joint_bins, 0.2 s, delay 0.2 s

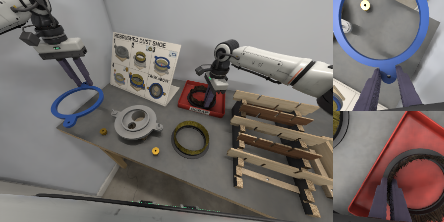R joints 90 25 -92 68 -89 88 -55, 571 -162 34, 0 0 -100, 99 15 0, 7. L joints 106 54 -95 73 -83 101 -143, 525 399 157, 0 0 -100, -30 95 0, 32. Torso joints 340. Base. Head 5 49. Camera 148 7 446, 65 6 -76, 9 -100 0

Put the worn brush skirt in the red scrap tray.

128 128 128 128 128 128 128 59 128 128 128 128 128 128 128 0 128 128 128 128 128 128
